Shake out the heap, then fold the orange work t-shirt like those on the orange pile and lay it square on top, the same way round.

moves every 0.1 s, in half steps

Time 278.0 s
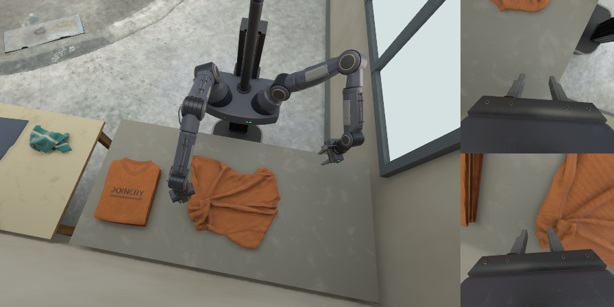C568 R448789303499599487589507545040e464699381 L625770354483598498489500599050e625671422

R488474528508474502500
R495482520505482503500
R497490512502490501500
hold
hold
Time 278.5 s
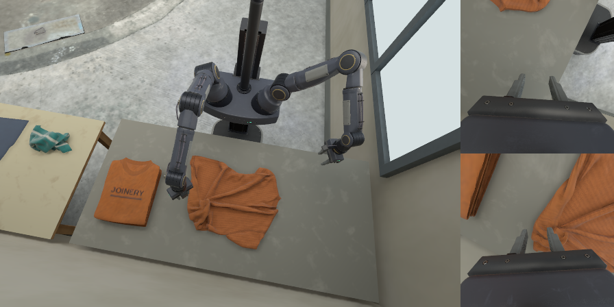C568 R446785307499600491581506558040e462695383 L625770354483598498489500599050e625671422

hold
hold
R498502522502494501510e507488504 L484506500499502497510
R500504544502486501500e504468516 L465514496499504497500
R501506568502478501500e499452530 L447522492500508496500
R500510586503472499500e490446536 L436530490500510493500
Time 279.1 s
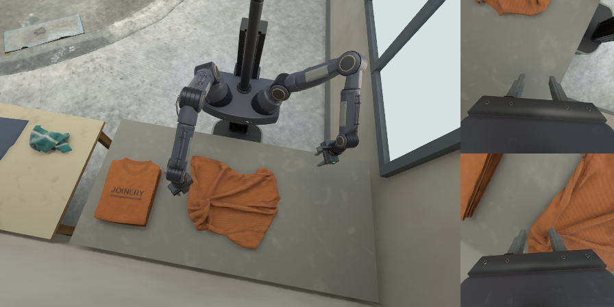C568 R447786314499600492576506565050e463689386 L619773352485599498492500600050e625672419

R501512593504470500500 L432532490500510493500
R503512593504468500500 L430532489500510493500
R503512593504468500500 L433532488500510493500
R501512593504468500500 L428532488500512493500
R499512595504470500500 L430532489500512493500
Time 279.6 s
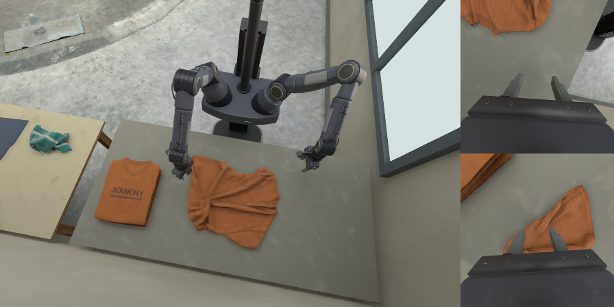C568 R447789338500600495554504584050e459677397 L601782349491600500502500600060e623675409

R502512592504470500500 L431532487499510495500
R501512593503470502500 L433532488500510493500
R501512593503468502500 L431532487500510493500
R502512592504470500500 L433532488500510493500
R503512590504470500500 L434532489499510495500
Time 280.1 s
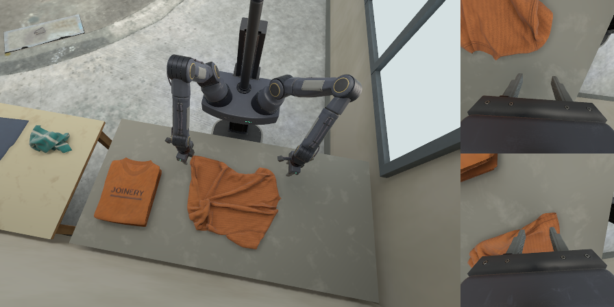C568 R447793361500600498529502596050e454669406 L584790345497600500512500599060e618680394

R502510575504476500500 L445524491499508495500
R500506551503484499500 L462516494499506497500e484520467
R500502528502492501500 L480508498e494514483
Le500508493
L501498503
